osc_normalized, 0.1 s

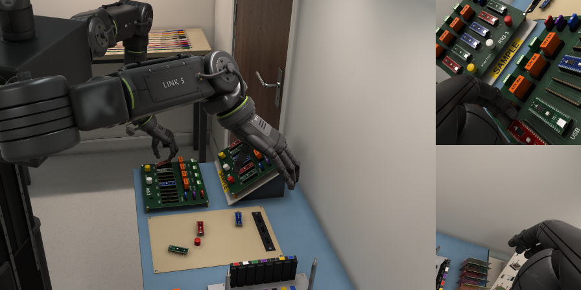R 560 -100 502, 0 0 -100, 100 0 0, 81, tips 13 -10 103, 18 89 104, 3 90 105, -11 90 102, -24 88 86. L 154 519 64, 1 2 -100, -99 -13 -1, 27, tips 13 -20 105, 20 -59 106, 6 -59 106, -8 -33 56, -18 -33 50. Base. Camera 640 -829 1020, -19 82 -54, 97 24 3

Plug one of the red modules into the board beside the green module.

[0.000, 0.000, 0.000, 0.000, 0.000, 0.000, -1.00, 0.000, 0.000, 0.000, 0.000, 0.000, 0.000, 0.000, 0.000, 0.000, 0.000, 0.000, 0.000, 0.000, 0.000, 0.000, -0.001, -0.003, -0.002, -0.008, 0.005, 0.054, 0.34, 0.000, 0.000, 0.000, 0.000, 0.000, 0.000, 0.000, 0.000, 0.000, 0.000, 0.000, 0.000, 0.000, 0.000, 0.000, 0.000, 0.000, 0.000]
